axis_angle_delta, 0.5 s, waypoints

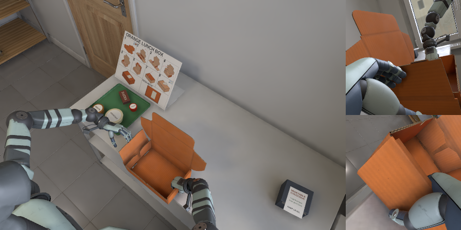R 501 -109 14, 0 -2 -100, -5 100 -2, 6, tips 13 31 104, 18 49 104, 3 51 104, -11 49 102. L 477 213 128, -22 -67 -70, -59 67 -45, 66, tips 13 0 105, 17 -79 105, 4 -78 105, -10 -79 103. Base. Camera 199 -331 1166, 44 37 -82, 64 -77 0

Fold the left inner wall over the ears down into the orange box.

right position: -0.2 -0.2 -0.6; rotation: -0.76 0.63 0.14 0.4; gripper: 0.0; thumb: 0.0 0.9 -0.3; index: 0.0 -0.5 -0.1; middle: 0.0 0.0 0.0; ring: 0.0 -0.1 0.0
left position: 1.5 -6.7 -0.9; rotation: 0.48 -0.64 -0.60 31.7; gripper: 6.6; thumb: 0.0 0.0 0.0; index: 0.1 0.0 0.0; middle: 0.0 0.0 0.0; ring: 0.0 0.0 0.0
base: 0.0 0.0 0.0
